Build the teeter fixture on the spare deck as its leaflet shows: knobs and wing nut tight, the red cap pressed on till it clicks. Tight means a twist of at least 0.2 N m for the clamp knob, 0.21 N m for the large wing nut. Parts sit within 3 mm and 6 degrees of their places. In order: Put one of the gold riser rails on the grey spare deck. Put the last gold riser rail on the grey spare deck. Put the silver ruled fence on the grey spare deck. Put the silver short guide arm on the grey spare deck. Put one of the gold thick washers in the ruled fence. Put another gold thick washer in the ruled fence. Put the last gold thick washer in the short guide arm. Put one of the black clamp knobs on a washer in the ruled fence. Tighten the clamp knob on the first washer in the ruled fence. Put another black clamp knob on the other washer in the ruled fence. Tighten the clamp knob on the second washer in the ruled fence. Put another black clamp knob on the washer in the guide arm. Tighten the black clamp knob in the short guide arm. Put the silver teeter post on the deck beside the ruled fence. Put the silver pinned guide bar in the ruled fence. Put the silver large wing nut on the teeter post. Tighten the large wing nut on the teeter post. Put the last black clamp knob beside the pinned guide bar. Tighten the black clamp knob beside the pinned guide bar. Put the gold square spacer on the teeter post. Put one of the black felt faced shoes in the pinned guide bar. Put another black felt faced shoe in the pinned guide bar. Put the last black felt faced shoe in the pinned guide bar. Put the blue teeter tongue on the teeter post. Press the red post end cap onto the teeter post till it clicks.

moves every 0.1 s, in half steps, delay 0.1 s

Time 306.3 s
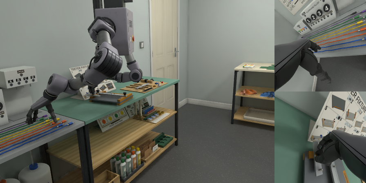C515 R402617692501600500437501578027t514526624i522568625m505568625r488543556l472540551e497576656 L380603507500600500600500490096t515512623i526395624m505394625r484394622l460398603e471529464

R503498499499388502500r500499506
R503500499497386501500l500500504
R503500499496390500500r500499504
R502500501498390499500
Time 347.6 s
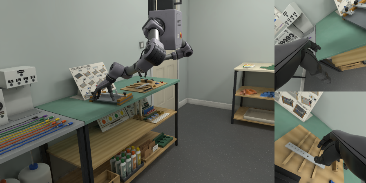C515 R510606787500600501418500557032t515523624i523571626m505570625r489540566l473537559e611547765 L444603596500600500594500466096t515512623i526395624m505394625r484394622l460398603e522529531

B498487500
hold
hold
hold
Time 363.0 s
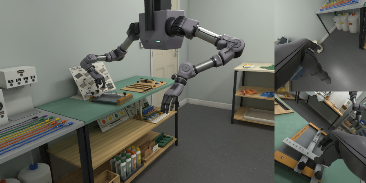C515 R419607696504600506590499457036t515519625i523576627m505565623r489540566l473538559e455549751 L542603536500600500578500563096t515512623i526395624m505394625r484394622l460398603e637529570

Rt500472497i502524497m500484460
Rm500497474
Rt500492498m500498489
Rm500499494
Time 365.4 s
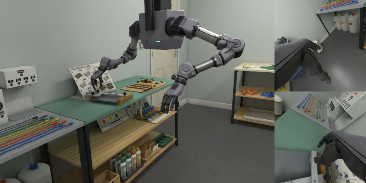C515 R416606685500600499416499445021t516521624i523572626m505543574r489540566l473537559e483550764 L542603536500600500578500563096t515512623i526395624m505394625r484394622l460398603e637529570

R531500544504540502500
R520500529502526501500
R510500513
hold
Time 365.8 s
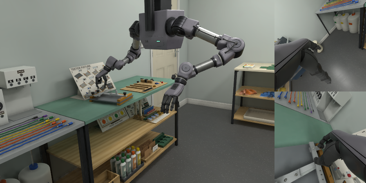C515 R422606693499600500405499468022t515520624i523572626m505543574r489540566l473538559e492548768 L542603536500600500578500563096t515512623i526395624m505394625r484394622l460398603e637529570

R500500500500500500500
hold
hold
B499499498
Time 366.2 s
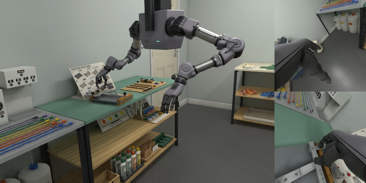C515 R422606693499600500405499468022t515520624i523572626m505543574r489540566l473538559e492548768 L542603536500600500578500563096t515512623i526395624m505394625r484394622l460398603e637529570

B496497491
B491494482
B486490472
B482487463
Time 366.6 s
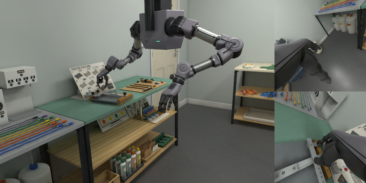C515 R424606700499600500404499472022t515520624i523572626m505543574r489540566l473538559e496548771 L538603539500600500580500560096t515512623i526395624m505394625r484394622l460398603e635529569

B478485454
B474482446
B471480440
B467478432
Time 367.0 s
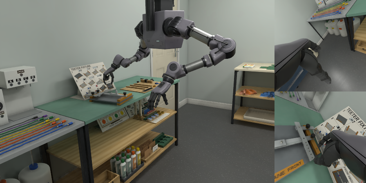C515 R434606728499600500401499486022t515520624i523572626m505543574r489540566l473538559e514548787 L524603553500600500588500548096t515512623i526395624m505394625r484394622l460398603e625529569

B465477428
B462475424
B460474420
B459474418
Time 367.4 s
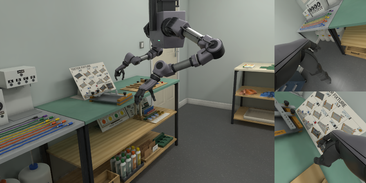C515 R457606768499600500400499508022t515520624i523572626m505543574r489540566l473538559e547548807 L506602577500600500596500528096t515512623i526395624m505394625r484394622l460398603e609529570

B460475419
B461475419
B462475421
B462475423
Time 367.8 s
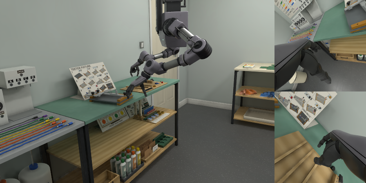C515 R493606805499600500405499532022t515520624i523572626m505543574r489540566l473538559e589547821 L494603608500600500600500503096t515512623i526395624m505394625r484394622l460398603e592529576

B465477429
B468479434
B471481440
B474482446
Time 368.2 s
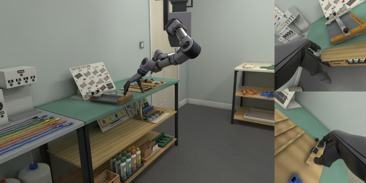C515 R530606829499600500414499551022t515520624i523572626m505543574r489540566l473538559e629547824 L490603635500600500598500482096t515512623i526395624m505394625r484394622l460398603e579529584

B478484454
B482487463
B487491473
B492494482
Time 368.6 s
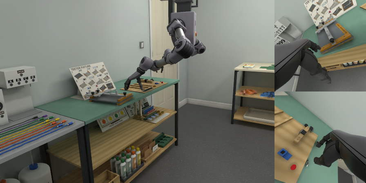C515 R556606839499600500421499562023t515520624i523572626m505543574r489540566l473538559e655548822 L490603653500600500595500470096t515512623i526395624m505394625r484394622l460398603e571529591

B496497492
hold
hold
hold
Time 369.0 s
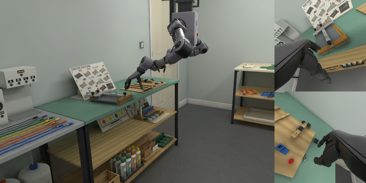C515 R560606841499600501423499563023t515520624i523572626m505543574r489540566l473538559e661548820 L491603656500600500595500468096t515512623i526395624m505394625r484394622l460398603e569529593

hold
hold
R499534497
R499568493
R496582485500502500500
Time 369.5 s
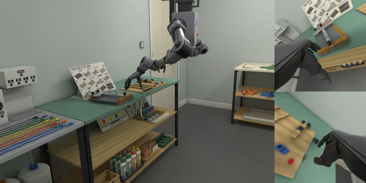C515 R560608841500600501423499563023t515520624i523572626m505543574r489540566l473538559e660551816 L491603656500600500595500468096t515512623i526395624m505394625r484394622l460398603e569529593

R498578490
R498566495
R499554497
R499542497
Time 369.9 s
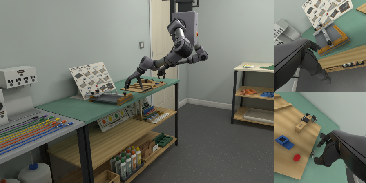C515 R559625839500600501423499564023t515520624i523572626m505543574r489540566l473538559e655564798 L490603656500600500595500468096t515512623i526395624m505394625r484394622l460398603e569529593

R500528500
R502514501
R502506501
hold
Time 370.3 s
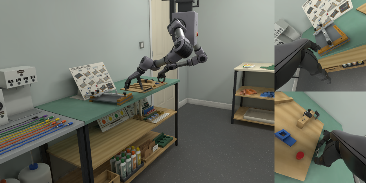C515 R559631838500600501423499564023t515520624i523572626m505543574r489540566l473538559e653567794 L490603656500600500595500468096t515512623i526395624m505394625r484394622l460398603e569529593

hold
Rt500501500i500497500
Rt500505500i500494500
Rt500508500
Rt499510500i499494499
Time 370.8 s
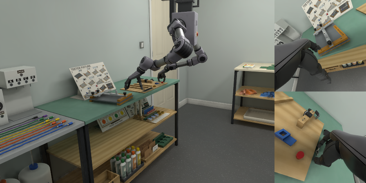C515 R559632838500600501423499564020t515521624i523570626m505543574r489540566l473538559e653567794 L490603656500600500595500468096t515512623i526395624m505394625r484394622l460398603e569529593

Rt499503500i499494499
Rt500501500
Rt502505498i499490497m500500497r500500497l500500498
Rt502508498
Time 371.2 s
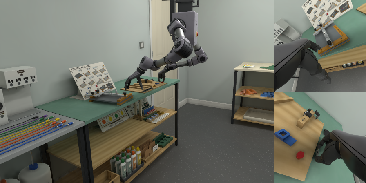C515 R559631838500600501423499564015t514525625i522566626m505543574r489540566l473538559e653567794 L490603656500600500595500468096t515512623i526395624m505394625r484394622l460398603e569529593

R499498502t502511498i499491498m500500497r500500497l500500497
R502488505m500500497r500500497
R506480511m500500497r500500497l500500498
R514486519i499490497m500500497l500500498
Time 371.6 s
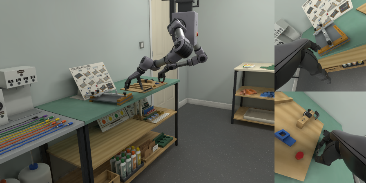C515 R559630839500600501423499564014t515526624i522565626m505543571r489540562l473538556e654566795 L490603656500600500595500468096t515512623i526395624m505394625r484394622l460398603e569529593

R516496522t502509498m500500497r500500497l500500498
R514506517
R507512510m500500497r500501497l500501498
R503510503
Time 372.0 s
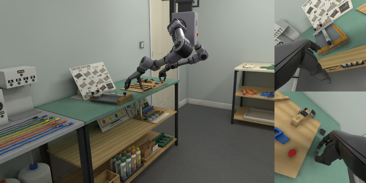C515 R562629843500600501423499564014t515525625i522565626m505544567r489540559l473538554e657562802 L491603656500600500595500468096t515512623i526395624m505394625r484394622l460398603e569529593

R500504500m500500497l500501498
Rm500501498r500501499l500501498
hold
hold
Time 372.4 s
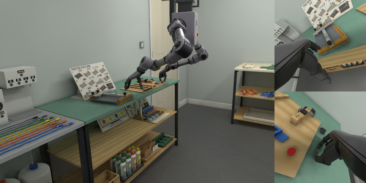C515 R563630843500600501423499564014t515525625i522565626m505544563r488542557l473539552e657562802 L490603656500600500595500468096t515512623i526395624m505394625r484394622l460398603e569529593

R500504500
R500510500
R500512500
R500508500
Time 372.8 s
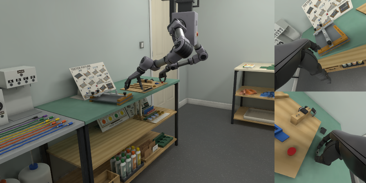C515 R563632843500600501423499564014t515525625i522565626m505544563r488542556l472539551e656563801 L490603656500600500595500468096t515512623i526395624m505394625r484394622l460398603e569529593

R500498500
hold
hold
hold
hold
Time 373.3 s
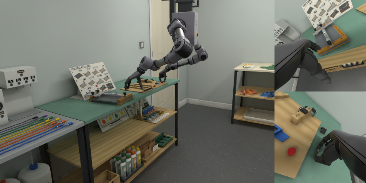C515 R562632843500600501423499564014t515525625i522564625m505545563r488542556l472539551e656563801 L490603656500600500595500468096t515512623i526395624m505394625r484394622l460398603e569529593

hold
Rt501507499i499494499r500501499l500501500
Rt501502500i500498500r500501500
Rt500499500i500500499r500499500l500499500
Ri500500499r500499501l500499500
Rt500499500i500501500
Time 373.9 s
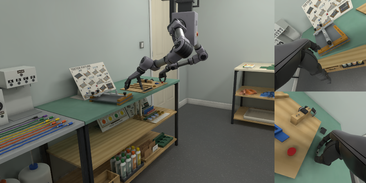C515 R562632843500600501423499564016t515523625i522566625m505544563r488542556l472539551e656563801 L490603656500600500595500468096t515512623i526395624m505394625r484394622l460398603e569529593

Rt500499500i500501500
Rt500497500i500504500
Rt500496500i500506500m500499504r500499503l500499503
Rm500499507r500499505l500499505
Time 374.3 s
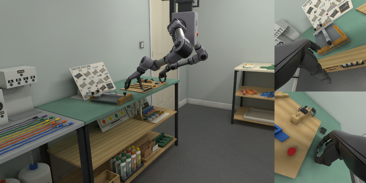C515 R563632843500600501423499564020t515522625i522568625m505544563r488542557l473539551e656563801 L490603656500600500595500468096t515512623i526395624m505394625r484394622l460398603e569529593

Rt500499499m500498507r500498506
Rm500500506r500499506l500499505
Rt500501500m500500504
Rm500501503r500500503l500500503
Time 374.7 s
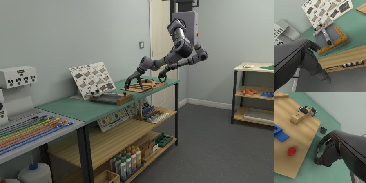C515 R563632843500600501423499564022t515520624i523572626m505543571r489540564l473537557e656563801 L490603656500600500595500468096t515512623i526395624m505394625r484394622l460398603e569529593

hold
hold
R500480500m500500501
R500460500
R500452500
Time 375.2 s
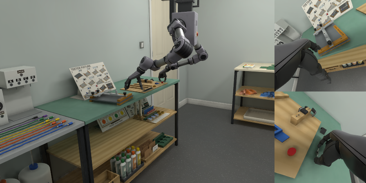C515 R563630843500600501423499564022t515520625i523572626m505544574r489540566l473538559e657562802 L490603656500600500595500468096t515512623i526395624m505394625r484394622l460398603e569529593

R500454500
R500470500498500499500
hold
hold
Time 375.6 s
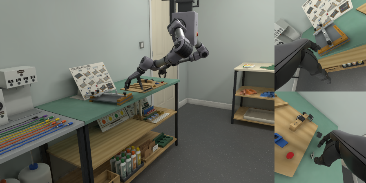C515 R563621843500600501423500564022t515520625i523572626m505543574r489540566l473538559e660556809 L490603656500600500595500468096t515512623i526395624m505394625r484394622l460398603e569529593

hold
hold
Rt500496500i500505501m500500504
Rt500487501i501516502m500505522
Rt500476500i502523501m500527543
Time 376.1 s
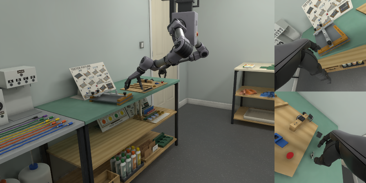C515 R563621843500600500423500564023t515520625i523573626m505543575r489540566l473538559e660556809 L490603656500600500595500468096t515512623i526395624m505394625r484394622l460398603e569529593

Rt501475499i503527498m500552545
Rt501479498m500553529
Rt500488498m500539509
Ri500503499m500519500
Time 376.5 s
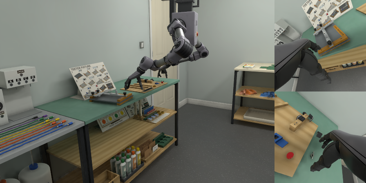C515 R563621843500600500423500564087t515493624i526602625m505588625r489540566l473538559e660556809 L490603656500600500595500468096t515512623i526395624m505394625r484394622l460398603e569529593

Rm500508499
R494496499500496500500t500502501i500496501m500499500
R465480500500482500500t500505501i499492501m500493500
R434460502500466500500t500509501i499490501m500489500
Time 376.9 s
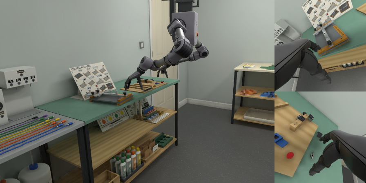C515 R562621843500600500422500563096t515488623i526604625m505606625r489540566l473538559e660556809 L491603656500600500595500468096t515512623i526395624m505394625r484394622l460398603e569529593

R414444502500452500500t500511501i499490500m500489500
R413440499500442500500t500512501i499490500m500489500
R424452499500436500500i499489500m500489500
R434468502500432500500t500504499i499489500m500489500
